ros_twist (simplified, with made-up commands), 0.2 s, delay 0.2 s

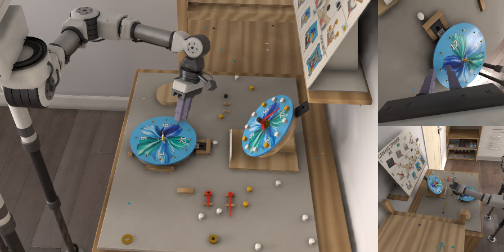R 614 151 68, -22 -37 -90, -47 -77 43, 27. Base. Camera 658 -942 1089, -1 72 -70, 100 1 -1

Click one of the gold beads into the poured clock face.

twist: {linear: {x: 0.136, y: -0.180, z: 0.027}, angular: {x: 0.17, y: -0.35, z: -0.56}}
gripper: {position: 0.024}
cmd_vel: {linear: {x: 0.000, y: 0.000}, angular: {z: 0.00}}
